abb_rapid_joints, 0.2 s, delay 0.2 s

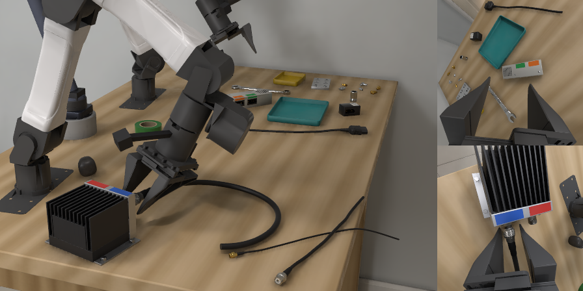R joints -6 20 106 78 100 -76, 290 -394 48, -42 -13 -90, -87 33 36, 36. L joints -38 -24 137 45 59 77, 316 343 121, 58 -20 -79, -79 -38 -48, 75. Camera 636 -1279 510, -21 91 -36, 97 23 1
T_ROB_R: MoveAbsJ [-5.7,20.0,106.0,78.1,99.6,-76.0], vmax, fine, tool0;
T_ROB_R: g_MoveTo 35.8;
T_ROB_L: MoveAbsJ [-38.2,-24.3,136.8,44.9,59.0,77.2], vmax, fine, tool0;
T_ROB_L: g_MoveTo 75.0;

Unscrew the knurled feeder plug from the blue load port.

T_ROB_R: MoveAbsJ [-2.7,1.6,124.1,56.8,105.8,-71.4], vmax, fine, tool0;
